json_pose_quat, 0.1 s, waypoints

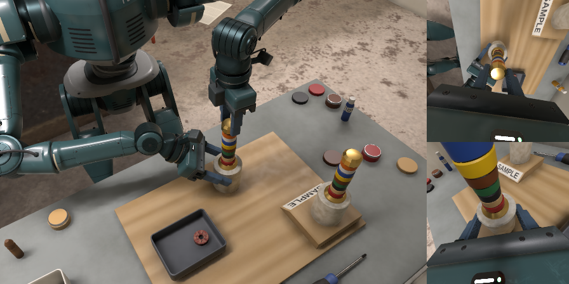R 448 167 70, 34 78 -53, 92 -40 1, 71. L 450 173 230, 0 0 -100, 100 3 0, 35. Base. Camera 932 -81 784, -60 27 -75, 40 92 0
{"right": {"position": [0.448, 0.167, 0.070], "rotation": [0.263, -0.730, -0.482, -0.407], "gripper": 0.071}, "left": {"position": [0.450, 0.173, 0.230], "rotation": [0.000, -0.695, -0.719, -0.002], "gripper": 0.035}, "base": [0.000, 0.000, 0.000]}

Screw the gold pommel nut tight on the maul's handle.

{"right": {"position": [0.449, 0.167, 0.070], "rotation": [0.265, -0.731, -0.481, -0.405], "gripper": 0.062}, "left": {"rotation": [0.000, -0.923, -0.386, -0.001], "gripper": 0.000}, "base": [0.000, 0.000, -0.001]}
